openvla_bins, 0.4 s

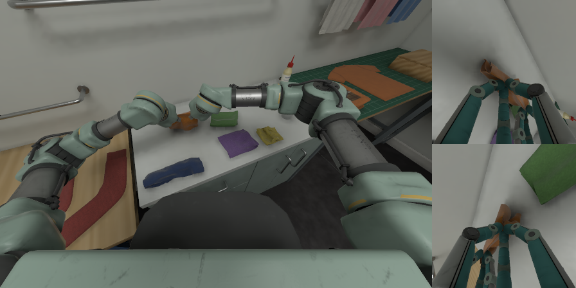R -89 -137 646, -31 -2 95, 18 98 8, 0, tips 0 -12 147, 6 4 146, -4 2 147. L -188 -116 631, -1 -8 100, -19 -98 -7, 0, tips 0 11 147, 5 -4 147, -5 -4 148. Base. Head 0 52. Camera 952, 0 -62 -79

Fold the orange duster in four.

132 148 127 123 129 127 20 128 128 128 128 128 128 128 128 128 132 148 126 123 129 127 28 128 128 128 128 128 128 128 128 128 128 128 128 128 128
